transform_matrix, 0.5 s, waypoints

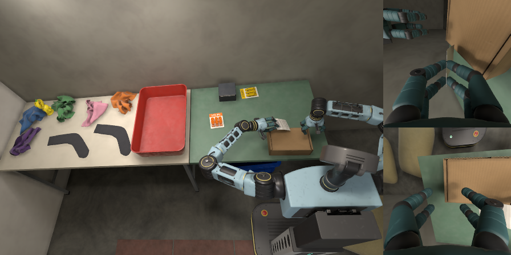R 445 -90 179, -1 -12 -99, 5 99 -12, 52, tips 18 -34 131, 19 34 131, -19 34 131, -19 -34 131. L 506 92 156, 24 -89 -38, -5 38 -92, 0, tips 18 5 131, 19 -7 131, -19 -7 131, -19 4 131. Base. Camera -209 392 1390, 50 13 -85, 1 -99 -15
right matrix: -0.999 0.053 -0.010 0.445 0.054 0.991 -0.123 -0.090 0.004 -0.124 -0.992 0.179; gripper: 0.052; thumb: 0.018 -0.034 0.131; index: 0.019 0.034 0.131; middle: -0.019 0.034 0.131; ring: -0.019 -0.034 0.131
left matrix: -0.970 -0.052 0.237 0.506 -0.239 0.383 -0.892 0.092 -0.044 -0.922 -0.384 0.156; gripper: 0.000; thumb: 0.018 0.005 0.131; index: 0.019 -0.007 0.131; middle: -0.019 -0.007 0.131; ring: -0.019 0.004 0.131
base: 0.000 0.000 0.000

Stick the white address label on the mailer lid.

right matrix: -0.999 0.053 -0.010 0.445 0.054 0.991 -0.123 -0.090 0.004 -0.123 -0.992 0.179; index: 0.019 0.034 0.132; middle: -0.019 0.034 0.132; ring: -0.019 -0.035 0.131
left matrix: -0.999 0.020 -0.041 0.451 0.046 0.435 -0.899 0.038 0.000 -0.900 -0.435 0.161; thumb: 0.018 -0.006 0.125; index: 0.019 0.011 0.122; middle: -0.019 0.008 0.123; ring: -0.019 -0.011 0.123
